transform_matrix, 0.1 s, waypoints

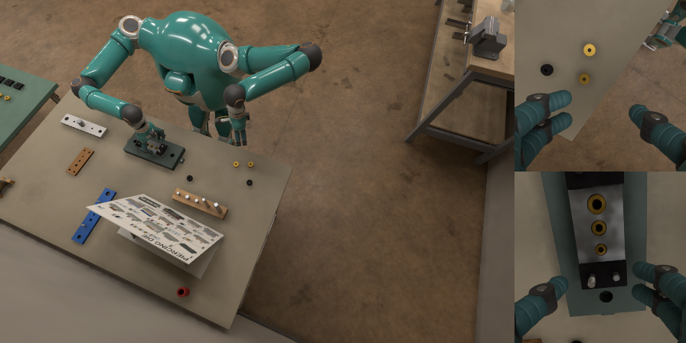R 413 -6 950, -1 -1 -100, -100 5 1, 58, tips 0 -39 146, 12 37 146, -12 37 146. L 291 368 1070, 0 0 -100, -87 -50 0, 52, tips 0 35 146, 12 -34 146, -12 -34 147. Base. Camera 778 660 1983, -36 -17 -92, -37 93 -2
right matrix: -0.050 -0.999 -0.009 0.413 -0.999 0.050 -0.010 -0.006 0.010 0.008 -1.000 0.950; gripper: 0.058; thumb: 0.000 -0.039 0.146; index: 0.012 0.037 0.146; middle: -0.012 0.037 0.146
left matrix: 0.501 -0.866 0.004 0.291 -0.866 -0.501 0.001 0.368 0.001 -0.004 -1.000 1.070; gripper: 0.052; thumb: 0.000 0.035 0.146; index: 0.012 -0.034 0.146; middle: -0.012 -0.034 0.147
base: 0.000 0.000 0.000

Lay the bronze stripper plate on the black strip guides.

right matrix: -0.124 -0.992 -0.011 0.421 -0.992 0.124 -0.008 -0.027 0.010 0.010 -1.000 0.955; gripper: 0.062; thumb: 0.000 -0.041 0.146; index: 0.012 0.039 0.146; middle: -0.012 0.039 0.146
left matrix: 0.501 -0.865 -0.003 0.292 -0.865 -0.501 0.012 0.368 -0.012 -0.003 -1.000 1.070
